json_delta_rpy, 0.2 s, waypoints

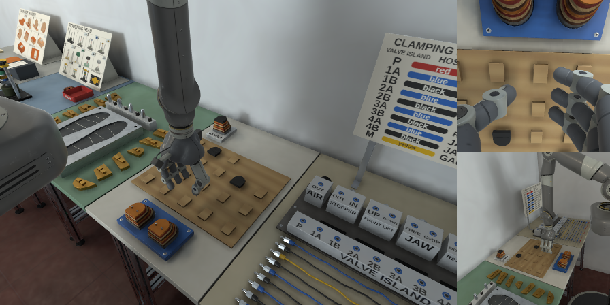R 436 -80 893, 1 2 -100, 20 98 2, 47, tips 0 -36 176, 30 34 178, 0 34 178, -30 34 178. Base. Camera -42 -445 1451, 72 35 -60, 44 -90 1

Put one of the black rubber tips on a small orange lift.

{"arm": {"position": {"x": 43.9, "y": -30.1, "z": -2.1}, "rotation": {"roll": 0.1, "pitch": -0.8, "yaw": 0.0}, "thumb": {"thumb_x": 0.0, "thumb_y": 0.2, "thumb_z": -0.1}, "index": {"index_x": 0.0, "index_y": -0.1, "index_z": 0.1}, "middle": {"middle_x": 0.0, "middle_y": -0.3, "middle_z": 0.0}, "ring": {"ring_x": 0.0, "ring_y": 0.1, "ring_z": -0.1}}, "base": {"forward": 0.2, "left": 0.0, "turn_left": -0.1}}
